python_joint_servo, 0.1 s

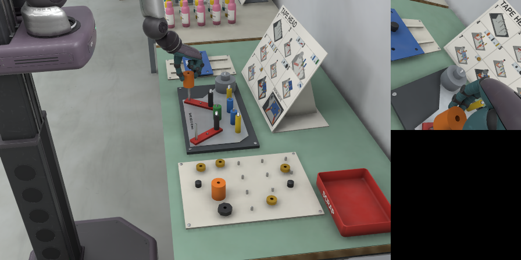R joints -38 61 -13 122 -8 -39 18, 425 189 117, 0 0 -100, 90 44 0, 30, tips 14 23 124, 24 68 125, 6 68 125, -10 43 56, -22 42 51. Torso joints 907. Base. Camera 330 -1174 845, 7 82 -57, 99 -11 -3
arm.servo_j([-0.660, 1.058, -0.223, 2.124, -0.148, -0.684, 0.309])
arm.gripper.move(0.030)
arm.move_thumb(0.014, 0.023, 0.124)
arm.move_index(0.024, 0.068, 0.125)
arm.move_middle(0.006, 0.068, 0.125)
arm.move_ring(-0.010, 0.043, 0.056)
arm.move_little(-0.022, 0.042, 0.051)
torso.move(0.907)
base.move(0.000, 0.000, 0.000)

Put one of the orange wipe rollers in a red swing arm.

arm.servo_j([-0.662, 1.088, -0.221, 2.111, -0.136, -0.704, 0.306])
arm.gripper.move(0.015)
arm.move_thumb(0.015, 0.034, 0.122)
arm.move_index(0.023, 0.063, 0.124)
arm.move_middle(0.007, 0.063, 0.124)
arm.move_little(-0.021, 0.042, 0.051)
